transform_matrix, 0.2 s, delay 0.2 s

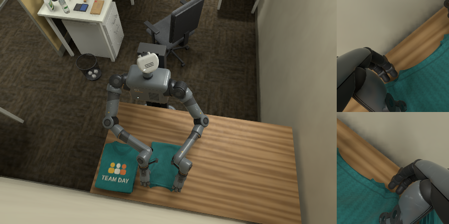R 656 94 56, 0 7 -100, 100 9 1, 48, tips 17 15 123, 26 79 125, 6 79 124, -15 79 121. L 653 293 52, 0 -8 -100, -99 12 -1, 48, tips 17 -15 123, 26 -78 125, 6 -79 124, -15 -79 121. Base. Camera 786 263 1557, -41 -7 -91, -16 99 0
right matrix: -0.093 0.996 0.001 0.656 0.993 0.093 0.070 0.094 0.069 0.007 -0.998 0.056; gripper: 0.048; thumb: 0.017 0.015 0.123; index: 0.026 0.079 0.125; middle: 0.006 0.079 0.124; ring: -0.015 0.079 0.121
left matrix: -0.126 -0.992 0.004 0.653 -0.989 0.125 -0.076 0.293 0.074 -0.014 -0.997 0.052; gripper: 0.048; thumb: 0.017 -0.015 0.123; index: 0.026 -0.078 0.125; middle: 0.006 -0.079 0.124; ring: -0.015 -0.079 0.121
base: 0.000 0.000 0.000

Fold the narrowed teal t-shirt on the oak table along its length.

right matrix: -0.093 0.996 0.001 0.655 0.993 0.092 0.070 0.095 0.069 0.007 -0.998 0.045; thumb: 0.017 0.014 0.123; ring: -0.016 0.079 0.121
left matrix: -0.128 -0.992 0.002 0.652 -0.989 0.127 -0.075 0.293 0.075 -0.012 -0.997 0.041; thumb: 0.017 -0.014 0.123; index: 0.027 -0.078 0.125; ring: -0.016 -0.079 0.121
